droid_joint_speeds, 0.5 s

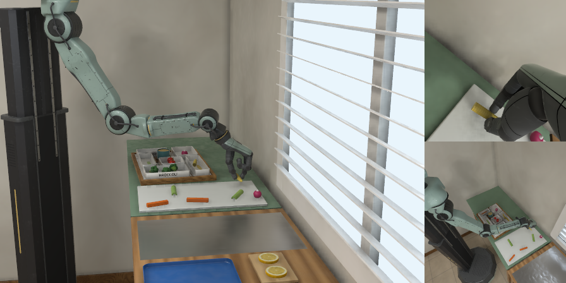R joints -25 26 73 15 -64 -25, 652 340 57, 0 0 -100, 67 74 0, 2, tips 19 40 149, 21 70 151, 8 53 81, -13 49 72. Torso joints 767. Base. Camera 1802 -1480 743, -56 79 -25, 82 57 0

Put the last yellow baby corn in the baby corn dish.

[-0.17, -0.38, 0.82, 0.02, -0.40, 0.65, 1.00, 0.000, 0.000, 0.000, 0.000, 0.000, 0.000, 0.000, 0.000, 0.000, 0.000, 0.000, 0.000, 0.000, 0.000, 0.000, 0.000]
